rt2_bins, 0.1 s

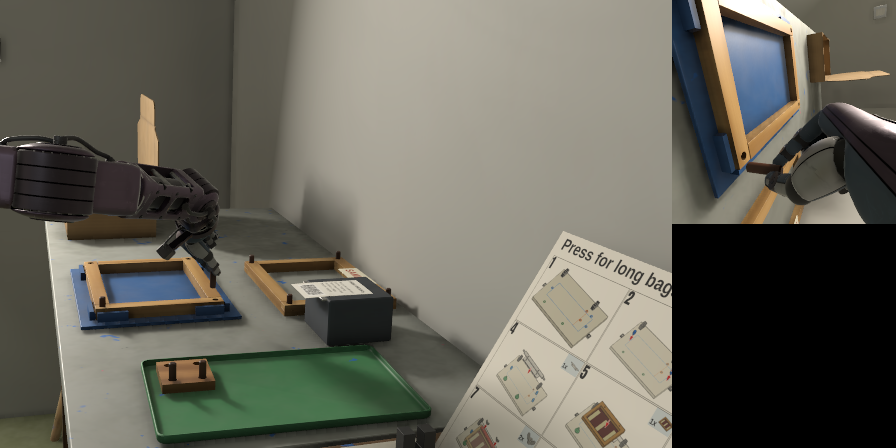R 568 49 94, 53 27 -81, -42 91 3, 1, tips 13 30 104, 13 47 105, 6 38 53, -8 34 48, -18 35 43. Base. Camera 456 -1288 474, 23 95 -22, 97 -22 5

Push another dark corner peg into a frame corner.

0 129 134 121 128 128 130 255 128 128 128 128 128 128 128 128 128 128 128 128 128 128 128 128 128 128
